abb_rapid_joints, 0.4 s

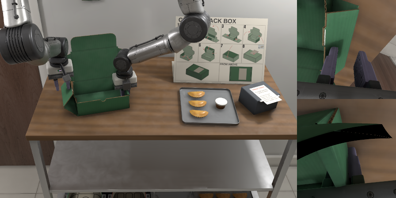R joints -19 21 -56 88 -6 -61 60, 66 -105 20, 0 0 -100, 3 -100 0, 10. L joints -47 0 -15 111 -12 -66 17, 57 148 114, 0 0 -100, -3 100 0, 30. Torso joints 718. Base. Camera -1102 105 903, 77 -21 -61, -25 -97 2
T_ROB_R: MoveAbsJ [-18.8,20.6,-56.4,87.6,-5.5,-60.6,59.8], vmax, fine, tool0;
T_ROB_R: g_MoveTo 9.7;
T_ROB_L: MoveAbsJ [-47.3,0.1,-14.6,111.3,-12.0,-65.6,17.1], vmax, fine, tool0;
T_ROB_L: g_MoveTo 30.3;
Set_torso [718.2];
Set_base [0.0,0.0,0.0];

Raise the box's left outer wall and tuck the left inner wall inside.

T_ROB_R: MoveAbsJ [-18.7,20.4,-56.5,87.0,-5.6,-60.1,59.9], vmax, fine, tool0;
T_ROB_R: g_MoveTo 9.2;
T_ROB_L: MoveAbsJ [-46.8,-2.3,-16.4,109.9,-15.1,-65.5,18.0], vmax, fine, tool0;
T_ROB_L: g_MoveTo 72.4;
Set_base [0.1,0.0,0.0];
